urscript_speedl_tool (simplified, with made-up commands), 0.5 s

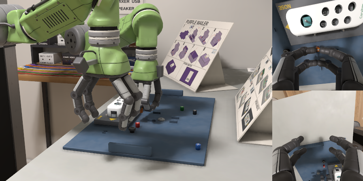R -60 222 632, 1 100 0, -90 0 44, 69, tips 19 -45 146, 18 40 143, -18 41 143, -18 -40 143. L 27 293 898, 0 100 0, 44 1 90, 6, tips 19 11 131, 18 -11 131, -18 -6 129, -18 6 129. Base. Camera 331, 0 25 97, 100 1 0

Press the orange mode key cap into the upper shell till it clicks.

right: speedl(in_tool([-0.001, 0.002, -0.002, 0.00, 0.00, 0.00]), a=5)
right: rq_move(119)
right: set_thumb([0.000, 0.000, 0.000])
right: set_index([0.000, 0.000, 0.000])
right: set_middle([0.000, 0.000, 0.000])
right: set_ring([0.000, 0.000, 0.000])
left: speedl(in_tool([0.115, 0.036, -0.077, -0.01, -0.02, -1.21]), a=5)
left: rq_move(255)
left: set_thumb([0.000, 0.000, 0.000])
left: set_index([0.000, 0.000, 0.000])
left: set_middle([0.000, 0.000, 0.000])
left: set_ring([0.000, 0.000, 0.000])
set_base([0.000, 0.000, 0.000])
